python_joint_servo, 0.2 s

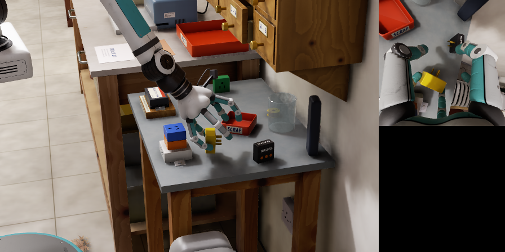R joints 44 47 101 109 15 -19, 592 -435 85, 59 -24 -77, -58 -79 -20, 97, tips 0 -56 147, 53 -17 147, 33 46 147, -33 46 147, -54 -18 147. Torso joints 723. Base. Camera -78 -1810 872, 35 82 -45, 92 -40 -3
arm.servo_j([0.775, 0.815, 1.756, 1.911, 0.260, -0.334])
arm.gripper.move(0.097)
arm.move_thumb(0.000, -0.056, 0.147)
arm.move_index(0.053, -0.017, 0.147)
arm.move_middle(0.033, 0.046, 0.147)
arm.move_ring(-0.033, 0.046, 0.147)
arm.move_little(-0.054, -0.018, 0.147)
torso.move(0.723)
base.move(0.000, 0.000, 0.000)

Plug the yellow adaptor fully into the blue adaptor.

arm.servo_j([0.776, 0.785, 1.762, 1.818, 0.252, -0.239])
arm.move_index(0.054, -0.018, 0.147)
arm.move_ring(-0.033, 0.045, 0.147)
arm.move_little(-0.052, -0.017, 0.147)
